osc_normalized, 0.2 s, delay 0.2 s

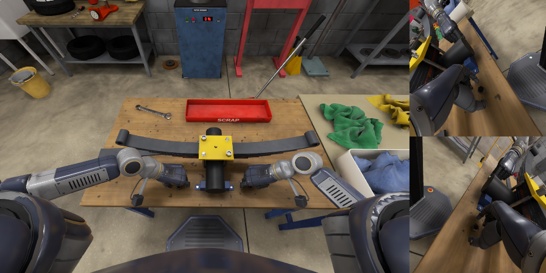R 279 -185 21, -1 0 -100, 4 100 0, 31, tips 15 15 124, 15 79 125, 7 43 74, -10 40 66, -21 39 59. L 283 106 21, 0 0 -100, -3 100 0, 32, tips 15 -14 124, 16 -79 126, 7 -43 74, -10 -40 66, -21 -39 60. Base. Head 0 56. Camera 103 0 644, 56 0 -83, 0 -100 0

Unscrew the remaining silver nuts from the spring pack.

[0.047, 0.035, 0.247, 0.001, 0.000, -0.043, 0.34, 0.000, 0.000, 0.000, 0.000, 0.000, 0.000, 0.000, 0.000, 0.000, 0.000, 0.000, 0.000, 0.000, 0.000, 0.000, 0.052, -0.029, 0.273, -0.001, -0.002, 0.051, 0.34, 0.000, 0.000, 0.000, 0.000, 0.000, 0.000, 0.000, 0.000, 0.000, 0.000, 0.000, 0.000, 0.000, 0.000, 0.000, 0.000, 0.000, 0.000, 0.000, 0.000]
